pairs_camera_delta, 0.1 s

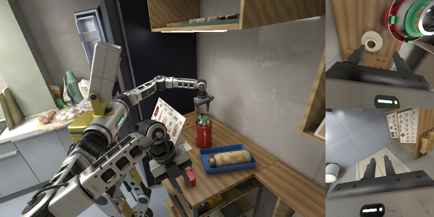R 64 237 506, 44 84 32, 88 -47 3, 25. L 287 25 1201, 12 88 45, -91 27 -30, 80. Base. Camera 1630, -12 -88 -46

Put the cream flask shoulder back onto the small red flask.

R: position x=+0 y=+0 z=+0 | L: position x=+8 y=+23 z=+40 rotation rx=-0.6 ry=-4.9 rz=-2.5 | base forward=+0 left=+0 turn_left=+0.0
